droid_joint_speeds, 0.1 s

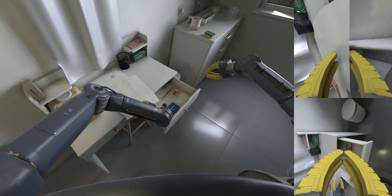R joints 39 56 -40 76 105 -59 -111, 707 -473 262, 57 42 -71, -57 -42 -71, 0. L joints 64 -5 -120 79 69 -123 89, 581 -24 113, 69 42 -59, -50 -30 -81, 30. Camera 94 -8 844, 61 -6 -79, -10 -99 0

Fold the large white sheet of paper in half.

[0.00, 0.00, 0.00, 0.00, 0.00, 0.00, 0.00, 1.00, 0.00, 0.00, 0.00, -0.01, 0.01, 0.00, 0.00, 1.00]
